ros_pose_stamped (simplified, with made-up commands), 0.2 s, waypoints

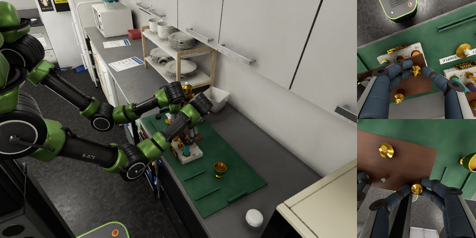R 617 -61 1158, 0 0 -100, 29 -96 0, 21, tips 0 -20 145, 12 18 146, -12 18 147. L 619 64 1158, 0 0 -100, 41 91 0, 18, tips 0 19 144, 12 -16 147, -12 -17 146. Base. Camera 241 -701 1856, 36 70 -62, 89 -46 -1
right_pose: {position: {x: 0.6171, y: -0.0609, z: 1.1584}, orientation: {x: 0.989, y: 0.147, z: 0.000, w: 0.002}}
right_gripper: {position: 0.0211}
right_thumb: {thumb_x: 0.0000, thumb_y: -0.0201, thumb_z: 0.1455}
right_index: {index_x: 0.0115, index_y: 0.0185, index_z: 0.1465}
right_middle: {middle_x: -0.0115, middle_y: 0.0178, middle_z: 0.1468}
left_pose: {position: {x: 0.6186, y: 0.0642, z: 1.1577}, orientation: {x: -0.211, y: -0.978, z: 0.001, w: 0.001}}
left_gripper: {position: 0.0183}
left_thumb: {thumb_x: 0.0000, thumb_y: 0.0188, thumb_z: 0.1437}
left_index: {index_x: 0.0115, index_y: -0.0161, index_z: 0.1465}
left_middle: {middle_x: -0.0115, middle_y: -0.0170, middle_z: 0.1465}
base: {forward: 0.0000, left: 0.0000, turn_left: 0.000}

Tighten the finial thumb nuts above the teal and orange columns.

right_pose: {position: {x: 0.6173, y: -0.0608, z: 1.1582}, orientation: {x: 0.990, y: 0.145, z: 0.000, w: 0.002}}
right_gripper: {position: 0.0191}
right_thumb: {thumb_x: 0.0000, thumb_y: -0.0174, thumb_z: 0.1454}
right_index: {index_x: 0.0115, index_y: 0.0160, index_z: 0.1465}
right_middle: {middle_x: -0.0115, middle_y: 0.0148, middle_z: 0.1468}
left_pose: {position: {x: 0.6187, y: 0.0640, z: 1.1580}, orientation: {x: -0.213, y: -0.977, z: 0.001, w: 0.003}}
left_gripper: {position: 0.0170}
left_thumb: {thumb_x: 0.0000, thumb_y: 0.0185, thumb_z: 0.1441}
left_index: {index_x: 0.0115, index_y: -0.0160, index_z: 0.1459}
left_middle: {middle_x: -0.0115, middle_y: -0.0169, middle_z: 0.1463}
base: {forward: -0.0001, left: 0.0001, turn_left: 0.000}
